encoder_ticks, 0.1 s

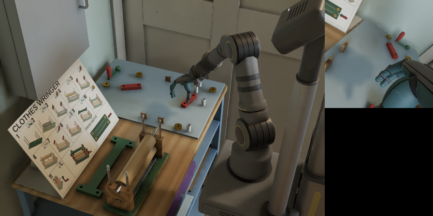R joints 48 23 -4 114 61 36 -82, 400 -258 69, 1 23 -97, 97 -22 -4, 53, tips 13 6 105, 18 72 106, 3 72 106. Torso joints 429. Base. Camera -86 1102 1249, 29 -70 -65, -93 -37 -1
2589,2310,2001,3346,2739,2462,1114,53,13,6,105,18,72,106,3,72,106,429,0,0,2048

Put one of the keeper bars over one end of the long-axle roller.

2658,2379,2013,3313,2812,2480,1007,54,13,5,105,17,73,106,3,73,106,429,0,0,2048
